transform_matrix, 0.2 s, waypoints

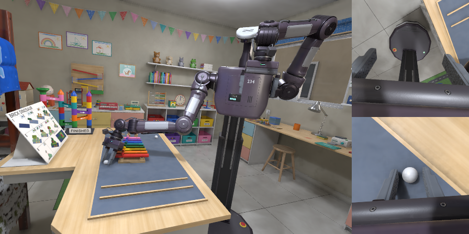R 391 -656 26, 49 -9 -87, -18 -98 0, 40. L 375 26 472, 0 0 -100, 0 -100 0, 110. Base. Camera 1135 -108 484, -95 -24 -20, -26 96 10
right matrix: 0.852 -0.179 0.491 0.391 -0.155 -0.984 -0.088 -0.656 0.499 -0.001 -0.866 0.026; gripper: 0.040
left matrix: 1.000 0.000 -0.002 0.375 0.000 -1.000 0.001 0.026 -0.002 -0.001 -1.000 0.472; gripper: 0.110
base: 0.000 0.000 0.000

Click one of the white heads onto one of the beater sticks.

right matrix: 0.853 -0.179 0.491 0.391 -0.155 -0.984 -0.089 -0.656 0.499 0.000 -0.867 0.026; gripper: 0.000
left matrix: 1.000 0.000 -0.002 0.374 0.000 -1.000 0.001 0.026 -0.002 -0.001 -1.000 0.472
